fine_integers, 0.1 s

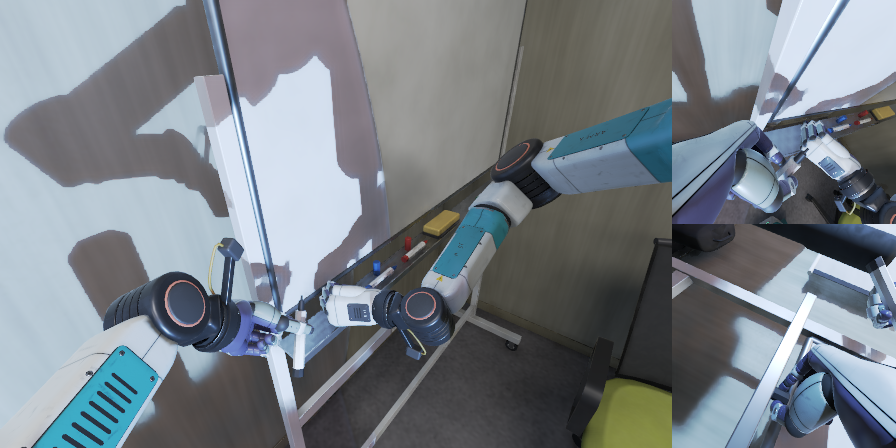R 523 -98 977, 82 -48 -31, 50 87 0, 0, tips 15 36 121, 16 65 123, 6 36 86, -8 32 78, -18 32 70. L 447 50 1059, -49 -69 -53, -83 18 53, 0, tips 15 -37 122, 16 -59 122, 7 -33 70, -8 -28 64, -17 -31 57. Camera 149 247 1419, 64 -62 -47, -72 -69 -7
52324,-9769,97734,4947,18310,-3550,0,1537,3566,12137,1560,6494,12261,608,3608,8644,-825,3169,7759,-1837,3204,6986,44710,5006,105890,15556,-14608,1661,0,1549,-3663,12153,1621,-5885,12162,691,-3254,7000,-785,-2832,6439,-1707,-3109,5665

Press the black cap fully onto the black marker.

52286,-9800,97733,4965,18307,-3562,44,1637,5066,11538,1760,4794,11861,608,3407,8275,-826,3080,7367,-1651,3104,6600,44685,4974,105893,15547,-14618,1652,0,1738,-5256,11463,1829,-4460,11725,689,-3253,6985,-801,-2837,6298,-1652,-3074,5783
